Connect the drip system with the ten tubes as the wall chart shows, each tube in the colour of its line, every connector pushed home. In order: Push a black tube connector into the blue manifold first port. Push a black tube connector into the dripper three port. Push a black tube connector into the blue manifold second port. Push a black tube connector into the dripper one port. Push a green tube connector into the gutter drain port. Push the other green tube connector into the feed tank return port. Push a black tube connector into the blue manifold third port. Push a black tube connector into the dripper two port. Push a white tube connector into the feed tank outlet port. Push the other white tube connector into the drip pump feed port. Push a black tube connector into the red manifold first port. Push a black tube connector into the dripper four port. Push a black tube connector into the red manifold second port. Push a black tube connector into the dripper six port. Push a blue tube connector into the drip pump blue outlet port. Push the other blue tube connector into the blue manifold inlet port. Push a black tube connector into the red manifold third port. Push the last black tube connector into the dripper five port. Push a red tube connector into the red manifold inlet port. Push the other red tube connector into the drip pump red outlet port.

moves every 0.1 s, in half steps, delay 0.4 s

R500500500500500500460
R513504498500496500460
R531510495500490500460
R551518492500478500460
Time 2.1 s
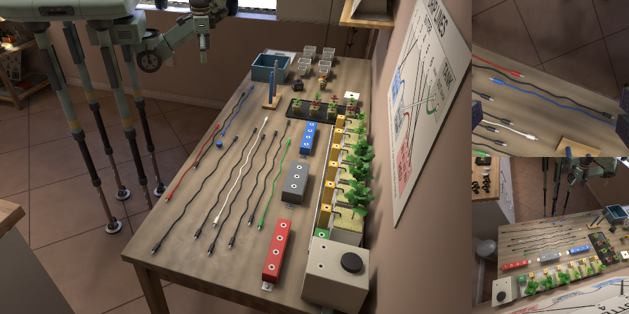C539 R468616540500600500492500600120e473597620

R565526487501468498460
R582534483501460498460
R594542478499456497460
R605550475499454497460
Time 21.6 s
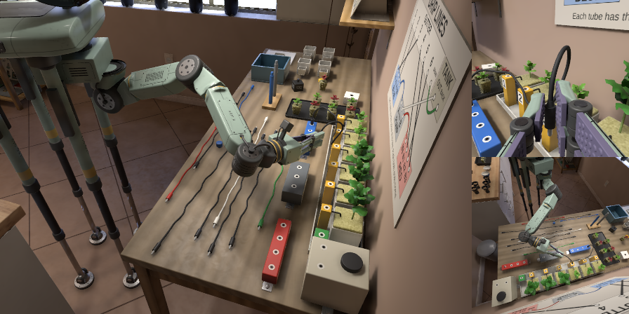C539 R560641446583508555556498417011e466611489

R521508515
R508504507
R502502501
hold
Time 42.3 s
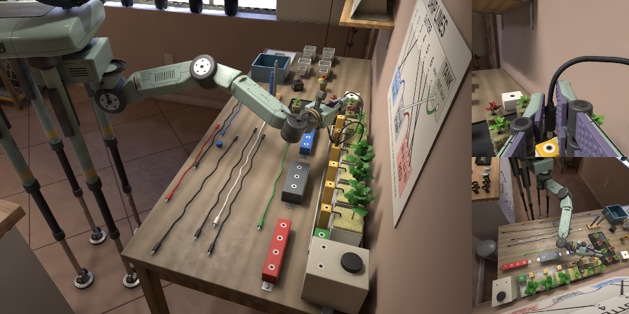C539 R589642499574502568568498426011e473619510

hold
hold
hold
hold
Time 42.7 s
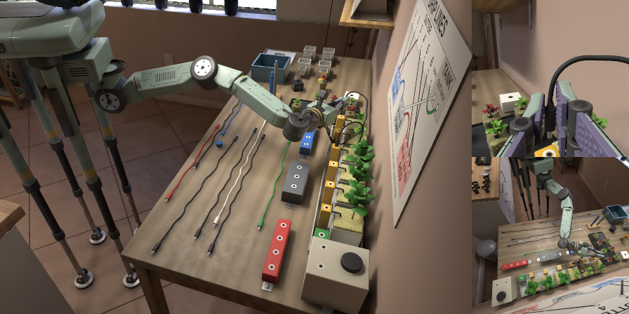C539 R590643500574502567567498426011e473620510

hold
R500510500
R502520501
R503524499
R500520500
R500518500
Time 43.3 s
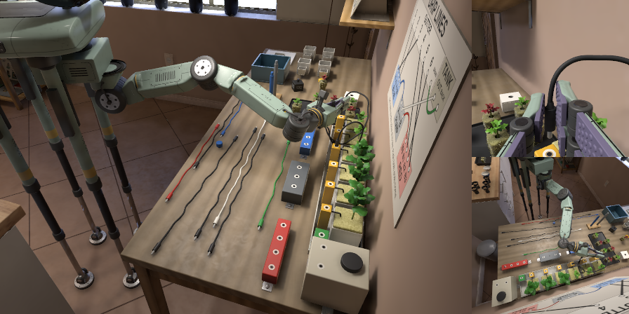C539 R590643500574502567567498426011e473620510

R500516500
R500514500
R500516500
R500520500
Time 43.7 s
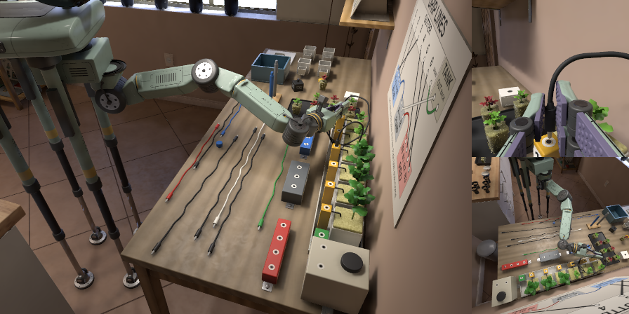C539 R590647500574502567567498426011e474623510

R500524500
R500526500
R500532500
R501532498
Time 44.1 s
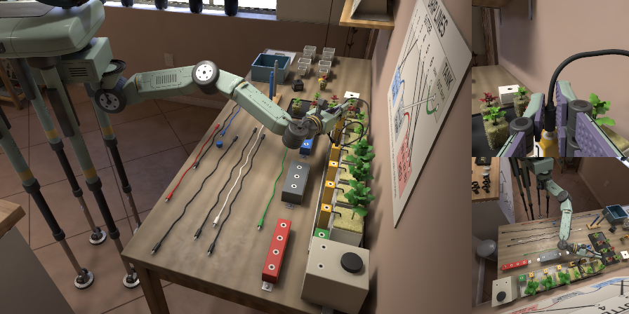C539 R590650500574502567567498426011e474624510

hold
hold
hold
R500512500
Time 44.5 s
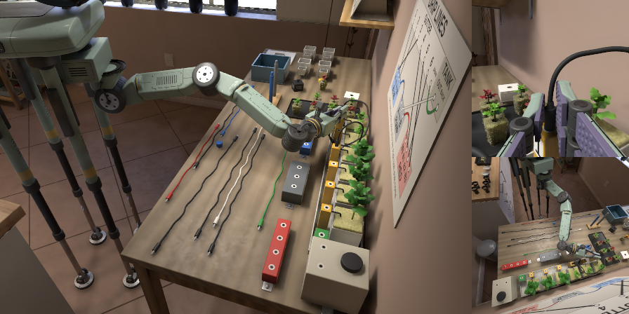C539 R590651500574500567567497426011e474626510

R500504500497500505510
R500502500
hold
hold
R498498499
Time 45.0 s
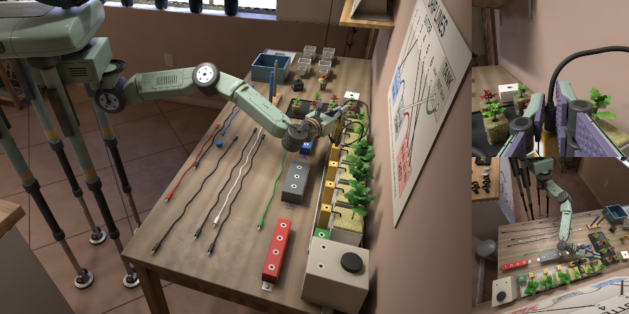C539 R590651500574501567567498426011e474626510

R488494489
R476486477499498502500
R465476461495498504500
R453468450493498508500
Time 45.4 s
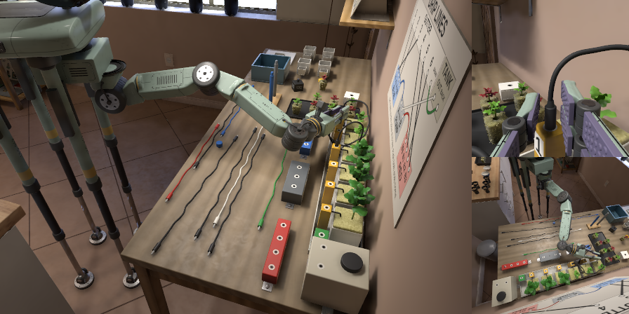C539 R590652500574502567567498426021e474625510

R440462435489498512500
R431458420486496517500
R423460409480496523500
R417466401471498530500
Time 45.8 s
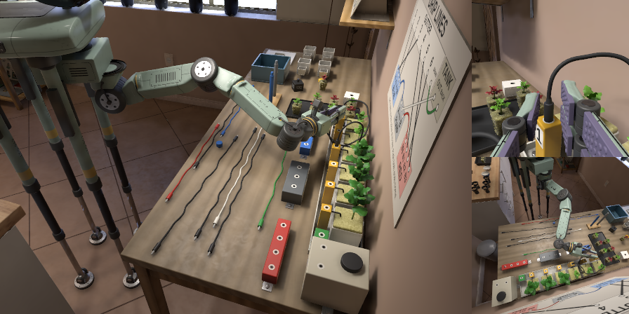C539 R584648494573505568568498427021e473622510

R413482406465504540500
R411498409457512551500
R427520435454520559500
R449538461454528563500
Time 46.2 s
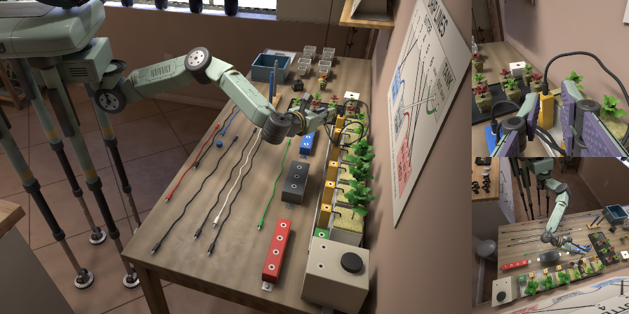C539 R568639476571524567569498428021e470612506

R470548485457540565500
R485548498466550563500
R497542510476562558500
R504538516484572548500
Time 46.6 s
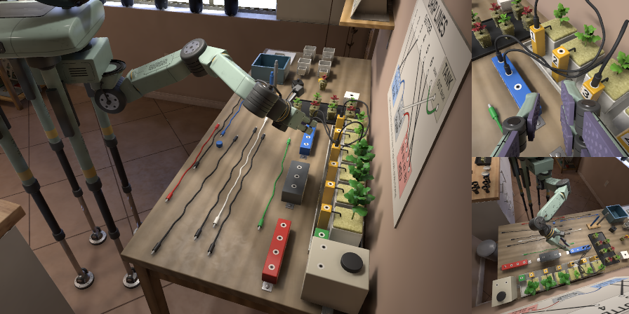C539 R551641460559568545560500420021e468605507

R509530524493576535500
R511522529498582527500
R509516536502586517500
R509512540504584509500
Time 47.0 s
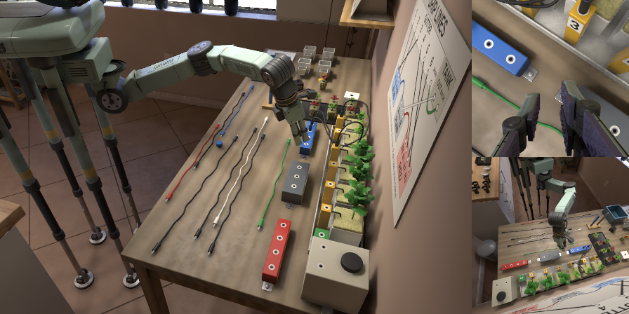C539 R548650460532594509523501403021e470611520

R507510543503584506500
R504510549504588505500
R495510553507588504500
R487512555509584505500
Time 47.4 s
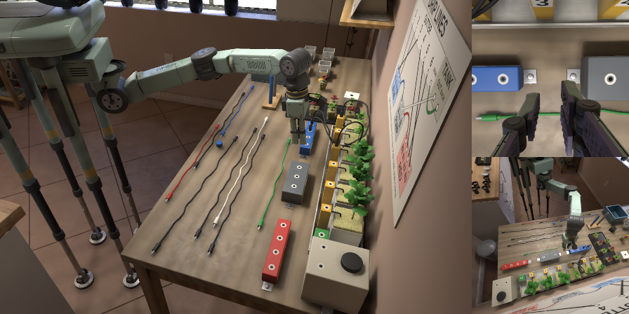C539 R550654465515599495469500405021e472617523

R481518553513584505500
R478524550516580505500
R479532541515574502500
R484538532513566501500
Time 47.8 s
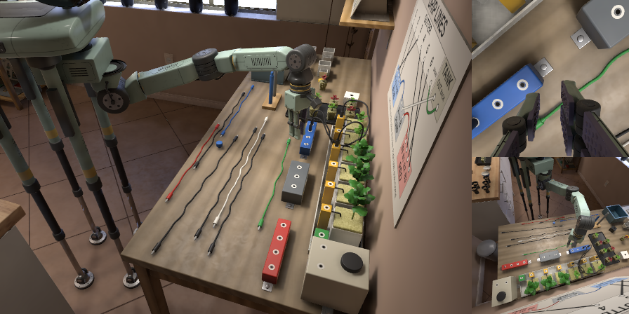C539 R550657477505599492413501450021e472620527

R491536520509552501500
R497532510503538502500
R499518502502520501500
hold
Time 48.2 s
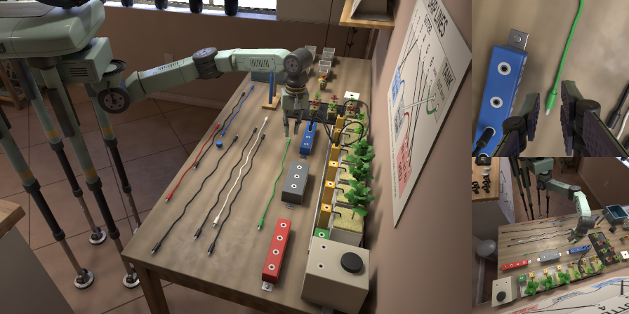C539 R546663487501600501400501506021e472622534

hold
R500500500
R500502500500500500497
R501514498500498500500
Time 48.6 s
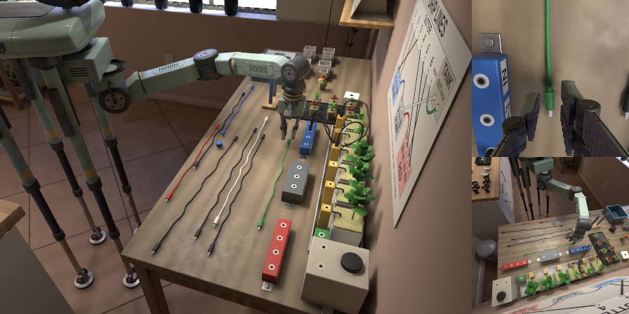C539 R545668489501600504404500530021e472624538

R502526497500494500500
R502534497
R501534498500498500500
R500524500
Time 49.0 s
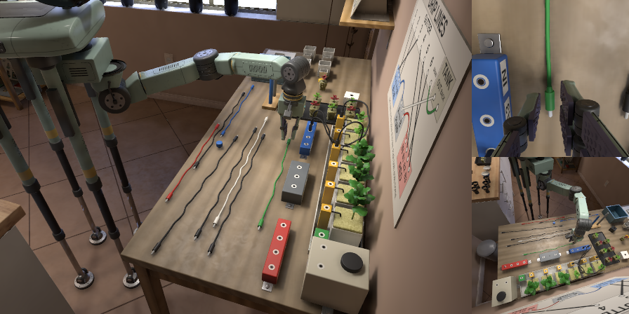C539 R545668489501600504404500529018e472624538

R499514502500498500482
hold
R500502500
hold
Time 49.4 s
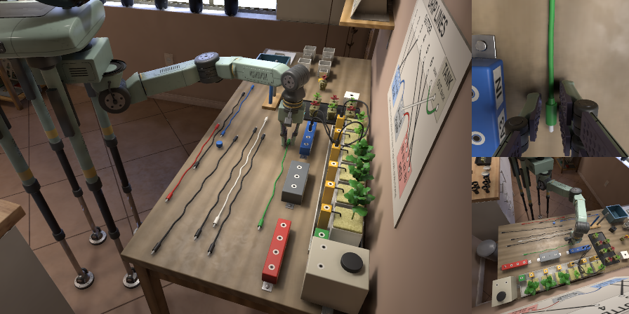C539 R545675489501600504404500527018e472627538

hold
hold
hold
hold
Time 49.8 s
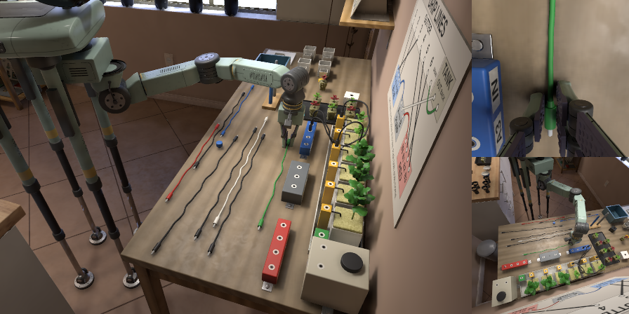C539 R545676489501600504403500526011e472628539

R498480496
R494458487500498500500
R483442469500486500500
R474438450500472500500
R465442429500456500500
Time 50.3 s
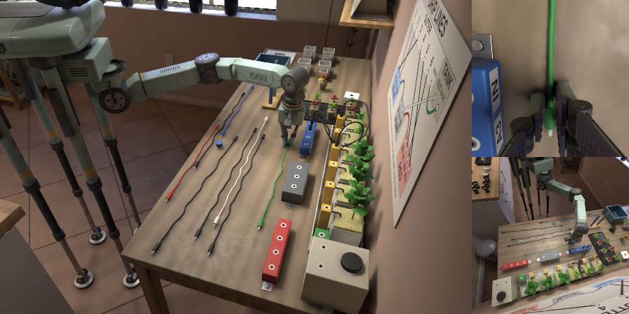C539 R545676489501600504403500526011e472628539

R459446411497440501500
R457456399488434497500
R458464393477434496500
R464472394465438489500
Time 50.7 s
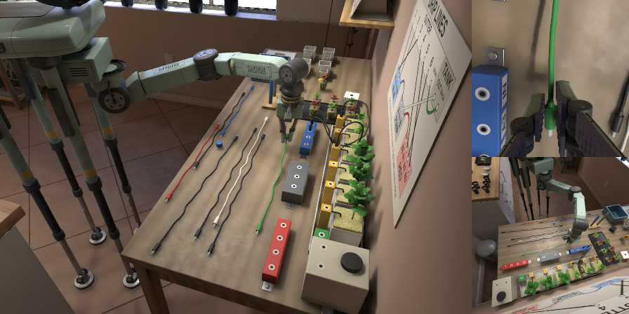C539 R542665482501600504401500515011e472623535

R472478396458442480500
R479482400455446474500
R485484399456448468500e496510530
R489488399460450465500
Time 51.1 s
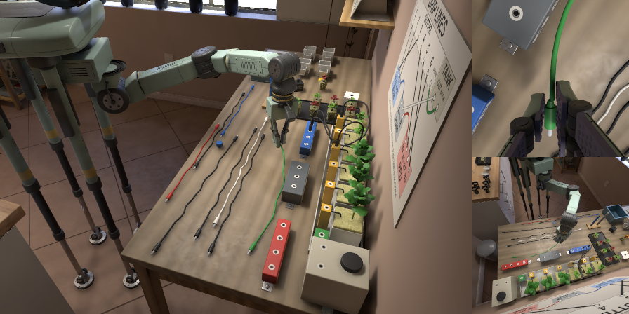C539 R533655461502600496405501469011e472618528

R495492398462450462500
R502494397468448456500
R507494400473448452500e505480420
R514496404478450450500e506494390
